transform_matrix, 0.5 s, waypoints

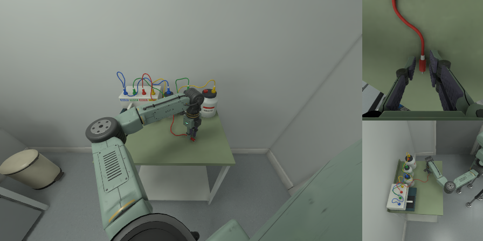R 606 -325 35, 0 0 -100, 29 -96 0, 26. Base. Head -30 41. Camera 229 -42 556, 65 -38 -66, -50 -87 0
matrix: 0.958 0.286 -0.004 0.606 0.286 -0.958 0.001 -0.325 -0.004 -0.002 -1.000 0.035; gripper: 0.026
base: 0.000 0.000 0.000
head: -0.523 0.720

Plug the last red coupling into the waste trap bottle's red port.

matrix: 0.959 0.285 -0.003 0.606 0.285 -0.959 0.000 -0.326 -0.003 -0.001 -1.000 0.017
